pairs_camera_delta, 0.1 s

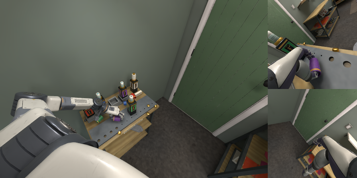R 586 271 257, 0 72 69, 53 -59 61, 96, tips 15 -12 123, 21 106 124, 4 106 125, -13 107 122, -28 104 102. L -136 243 786, 15 71 69, -99 12 9, 48, tips 15 -19 123, 24 -81 126, 7 -82 126, -10 -43 56, -22 -41 51. Base. Head 32 44. Camera 765, 0 -72 -69

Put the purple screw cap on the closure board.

R: position x=+0 y=+0 z=+0 | L: position x=-3 y=+0 z=+0 grip=+31 thumb thumb_x=+0 thumb_y=+22 thumb_z=+1 index index_x=-1 index_y=-10 index_z=+0 middle middle_x=+0 middle_y=-9 middle_z=+0 ring ring_x=+0 ring_y=+2 ring_z=+6 little little_x=+0 little_y=+2 little_z=+5 | base forward=+0 left=+0 turn_left=+0.0
